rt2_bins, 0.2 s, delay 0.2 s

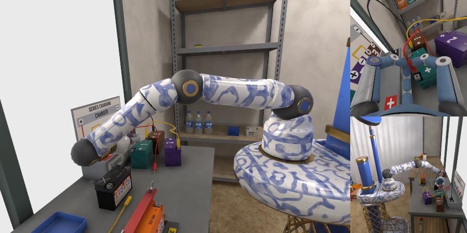R 608 -105 133, -21 -96 -20, -55 29 -78, 7, tips 0 -11 130, 12 9 132, -8 -1 130. Base. Camera 392 566 393, 5 -97 -26, -100 -4 -4

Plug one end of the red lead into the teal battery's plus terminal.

0 128 127 125 129 127 128 255 128 128 128 128 128 128 128 128 128 128 128 128
